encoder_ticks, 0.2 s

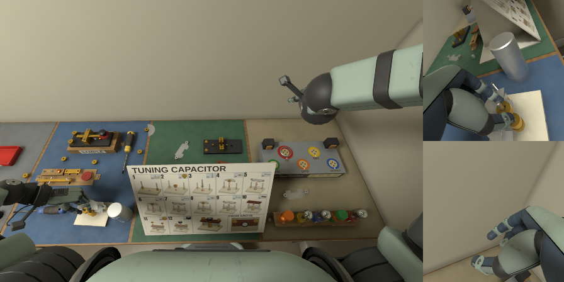R joints 145 22 24 126 51 31 60, 543 -259 332, 53 19 -82, 56 -81 18, 18, tips 13 19 105, 13 60 106, 5 37 62, -8 34 55. L joints 119 63 -25 87 -32 -50 -103, 264 435 76, -26 -19 -94, -48 88 -5, 9, tips 13 -21 105, 14 -49 106, 5 -38 55, -9 -35 49. Torso joints 831. Base. Head 0 58. Camera 123 2 748, 53 0 -85, 0 -100 0
3703,2294,2319,3479,2634,2401,2736,18,13,19,105,13,60,106,5,37,62,-8,34,55,3402,2764,1761,3038,1686,1478,881,9,13,-21,105,14,-49,106,5,-38,55,-9,-35,49,831,0,0,2048,2048,2709

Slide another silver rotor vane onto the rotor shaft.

3703,2294,2319,3479,2633,2401,2735,18,14,18,105,13,60,106,5,37,62,-8,34,55,3356,2770,1803,3023,1694,1489,874,0,14,-29,104,15,-41,104,5,-38,55,-9,-35,49,831,0,0,2048,2047,2707
